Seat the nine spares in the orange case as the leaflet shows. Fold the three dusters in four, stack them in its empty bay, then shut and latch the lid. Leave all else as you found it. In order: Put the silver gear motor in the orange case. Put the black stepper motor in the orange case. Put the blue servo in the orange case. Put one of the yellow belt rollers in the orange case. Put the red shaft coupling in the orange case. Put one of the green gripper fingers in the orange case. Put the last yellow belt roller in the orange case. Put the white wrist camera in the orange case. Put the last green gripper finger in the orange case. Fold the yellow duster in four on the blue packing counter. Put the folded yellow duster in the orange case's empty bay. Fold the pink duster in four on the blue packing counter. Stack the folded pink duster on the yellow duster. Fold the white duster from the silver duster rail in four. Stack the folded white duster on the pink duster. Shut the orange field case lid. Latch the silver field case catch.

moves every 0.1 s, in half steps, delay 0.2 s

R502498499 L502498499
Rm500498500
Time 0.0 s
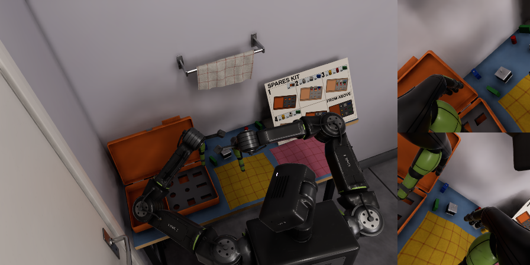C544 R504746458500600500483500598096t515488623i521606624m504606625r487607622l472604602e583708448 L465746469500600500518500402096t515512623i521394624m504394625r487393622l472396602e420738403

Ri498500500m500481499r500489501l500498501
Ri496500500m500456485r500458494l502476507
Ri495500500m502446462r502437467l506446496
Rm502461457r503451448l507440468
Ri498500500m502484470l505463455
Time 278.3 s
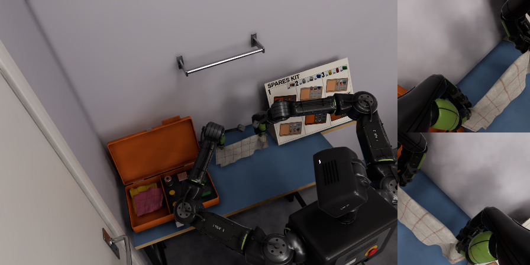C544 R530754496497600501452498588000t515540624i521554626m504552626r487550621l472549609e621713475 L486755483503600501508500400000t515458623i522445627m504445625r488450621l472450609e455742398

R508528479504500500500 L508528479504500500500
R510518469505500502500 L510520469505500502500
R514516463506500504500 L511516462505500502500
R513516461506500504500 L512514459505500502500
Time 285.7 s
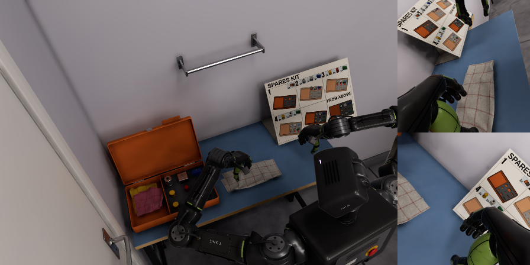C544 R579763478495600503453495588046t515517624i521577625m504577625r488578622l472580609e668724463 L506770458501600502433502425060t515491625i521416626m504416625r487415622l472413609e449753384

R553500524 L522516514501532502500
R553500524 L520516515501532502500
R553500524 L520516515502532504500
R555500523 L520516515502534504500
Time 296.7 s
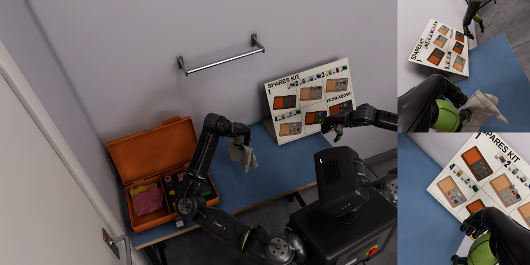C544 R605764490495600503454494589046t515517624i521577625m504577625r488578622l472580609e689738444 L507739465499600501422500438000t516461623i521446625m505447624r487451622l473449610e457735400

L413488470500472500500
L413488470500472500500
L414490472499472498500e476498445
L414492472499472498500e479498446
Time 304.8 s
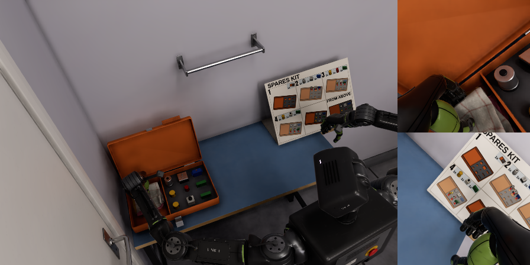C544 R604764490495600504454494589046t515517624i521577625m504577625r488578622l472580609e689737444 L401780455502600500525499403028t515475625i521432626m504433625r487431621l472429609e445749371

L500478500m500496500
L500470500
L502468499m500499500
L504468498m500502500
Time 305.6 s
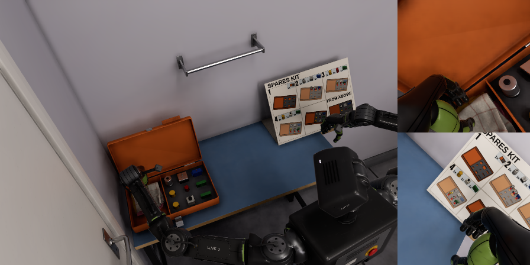C544 R604764490495600504454494589046t515517624i521577625m504577625r488578622l472580609e689737444 L402770455502600500525499403029t515475625i521432626m504431625r487431621l472429609e445745373

L529460473496502502500
Re500502500 L532460474496502502500e495484471
L530460475496504502500
L530462475
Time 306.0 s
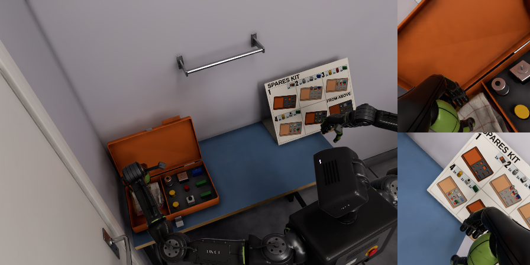C544 R604764490495600504454494589046t515517624i521577625m504577625r488578622l472580609e689737444 L407762450500600497524497403028t515475625i521432626m504432625r487431621l472429609e444743368

L525468482498502501500
L517478485
L509488491
hold
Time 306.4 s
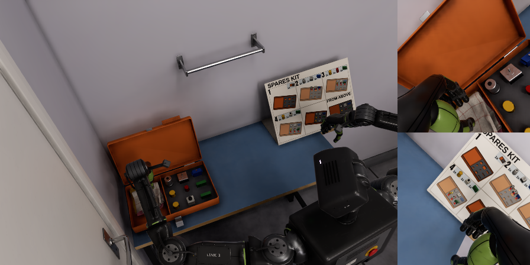C544 R604764490495600504454494589046t515517624i521577625m504577625r488578622l472580609e689738444 L413755446499600496523496403028t515475625i521432626m504432625r487431621l472429609e443741363

hold
hold
hold
R500494500 L502492499
R500484500e498484501 L502484499e500484500
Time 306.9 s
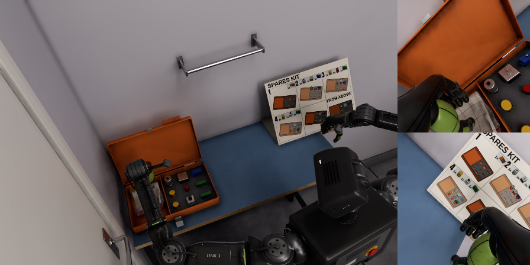C544 R604764490495600504454494589046t515517624i521577625m504577625r488578622l472580609e689738444 L413755445499600496523496403028t515475625i521432626m504432625r487431621l472429609e443740363

R502474499e500472500 L500474500e500472500
R502464499e500464500 L500464500e499462498
R502458499e500458500 L502456499e500458500
R502450499e498452501 L502448499e501452502
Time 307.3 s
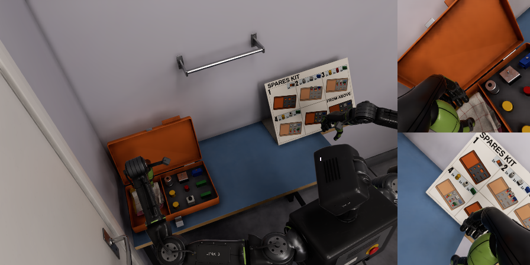C544 R604760490495600504454494589046t515517624i521577625m504577625r488578622l472580609e689735444 L413751445499600496523496403028t515475625i521432626m504432625r487431621l472429609e443737363

R502442499e497450504 L502440499e501450506
R500444500e497452504 L502444499e500450504
R499452498e499454503 L502450499e501454502
R501456497e500456500 L500456500e500456500
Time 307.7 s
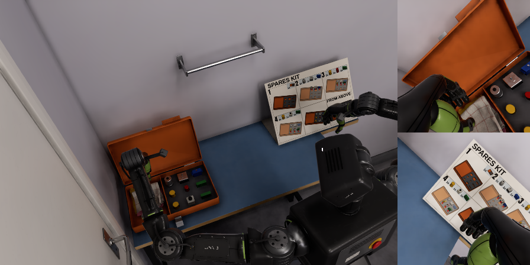C544 R604748490495600504454494589046t515517624i521577625m504577625r488578622l472580609e689725444 L414739445499600496522496403028t515475625i521432626m504432625r487431621l472429609e443727363

R502452499e500454500 L502452499e500454500
R502452499e500454500 L502452499e500454500
R501454497e500454500 L501452497e500454500
R501454497e500454500 L501454497e500454500
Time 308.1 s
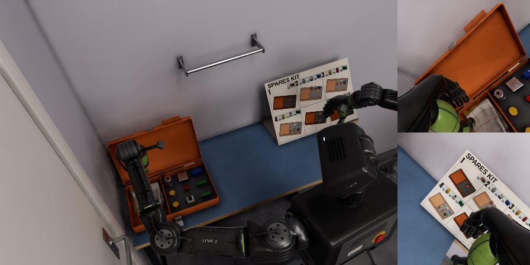C544 R604738490495600504454494589046t515517624i521577625m504577625r488578622l472580609e688715445 L414729445499600496523496403028t515475625i521432626m504432625r487431621l472429609e443717363

R502454499e500454500 L501454497e500454500
R502452499e500454500 L502450499e500454500
R502452499e500454500 L502452499e500454500
R502452499e500454500 L502452499e500454500
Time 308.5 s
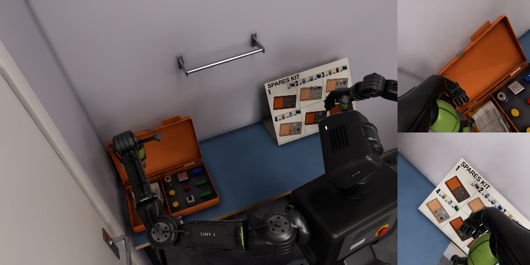C544 R604729490495600504454494589046t515517624i521577625m504577625r488578622l472580609e688705445 L413720445499600496523496403028t515475625i521432626m504432625r487431621l472429609e443708363

R501454497e500454500 L501454497e500454500
R501454497e500454500 L501450497e500454500
R501454497e500456500 L501452497e500456500
R504456498e500458500 L502456499e500458500
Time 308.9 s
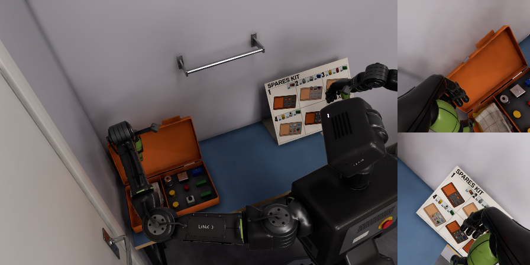C544 R604719490495600504454494589046t515517624i521577625m504577625r488578622l472580609e688695445 L413710445499600496522496403028t515475625i521432626m504432625r487431621l472429609e443698363

R504460498e500458500 L502460499e499458498
R502466499e501458497 L504464498e500460496
R501474497e502466499 L503474496e500470496
R501484497 L501484497e500486500
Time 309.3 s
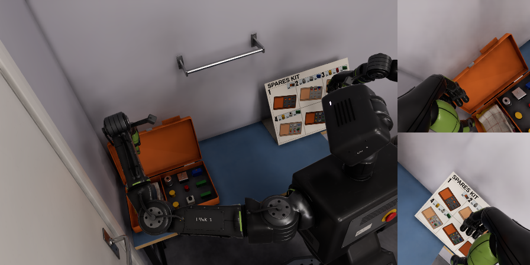C544 R604710490495600503454495589046t515517624i521577625m504577625r488578622l472580609e689686444 L413701445499600496523496403028t515475625i521432626m504432625r487431621l472429609e443688363

Le500496504
hold
hold
hold
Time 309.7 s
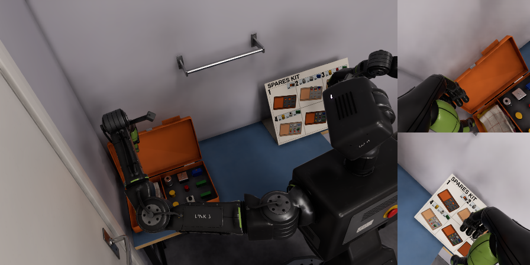C544 R604708490495600503454494589046t515517624i521577625m504577625r488578622l472580609e689682444 L413699445499600496523496403028t515475625i521432626m504432625r487431621l472429609e443684363

hold
B503498502
B512490511
L503498501 B524480522
B534473531
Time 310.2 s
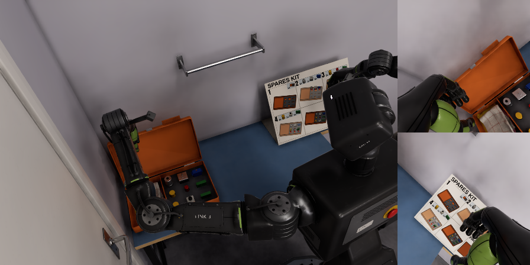C544 R604707490495600504454494589046t515517624i521577625m504577625r488578622l472580609e689682445 L413698445499600496523496403028t515475625i521432626m504432625r487431621l472429609e443684363

B538470534
B535472531
B526479523
B513490512
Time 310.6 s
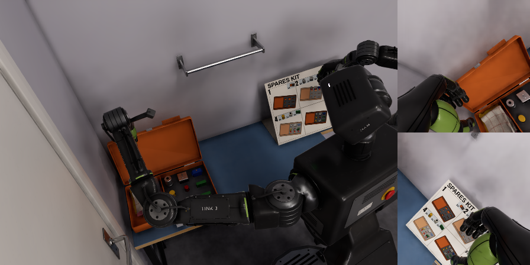C544 R598708509494600503447494585046t515517624i521577625m504577625r488578622l472580609e686682469 L412698448500600496531496405028t515475625i521432626m504432625r487431621l472429609e448684368

hold
hold
hold
hold
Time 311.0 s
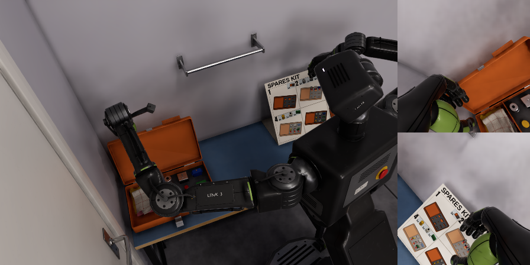C544 R594708519494600502443495582046t515517624i521577625m504577625r488578622l472580609e684682483 L411699450500600495535496406028t515475625i521432626m504432625r487431621l472429609e451684370

hold
hold
hold
hold
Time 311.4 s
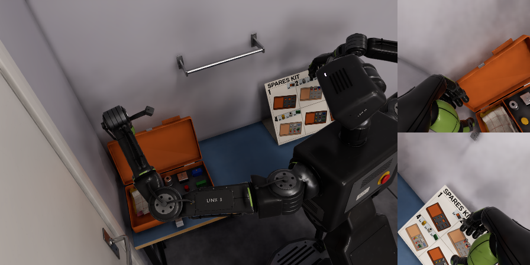C544 R594707518494600503443494582046t515517624i521577625m504577625r488578622l472580609e683682483 L410699449500600496535496406028t515475625i521432626m504432625r487431621l472429609e450684371

hold
R501498497 L510504513498502501500t500496500i500505500m500504500r500503500l500504500
L520510537496504502500t500496499i500503499m500501500r500505500l500505500
L531518561494506505500t501492498i500505498m500502499
